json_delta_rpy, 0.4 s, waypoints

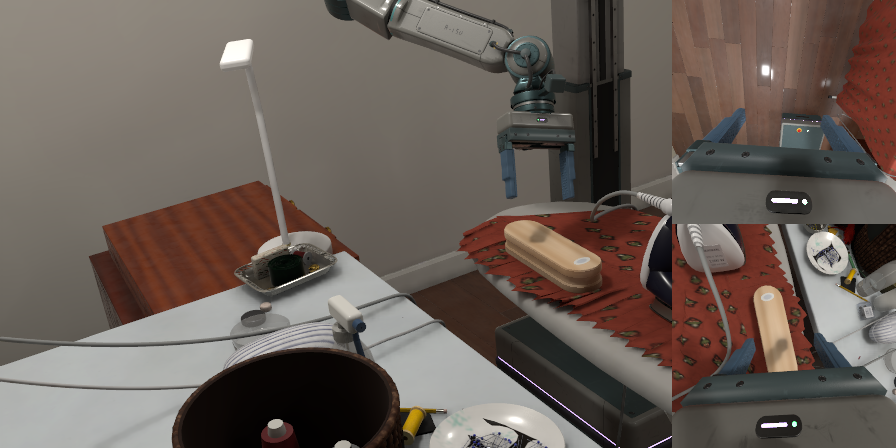R 398 -533 936, 46 -31 -83, -21 -95 24, 85. L 725 239 1043, 0 0 -100, 0 -100 0, 110. Camera 1374 -1265 1435, -85 34 -39, 42 89 -14

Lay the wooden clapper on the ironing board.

{"done": true}
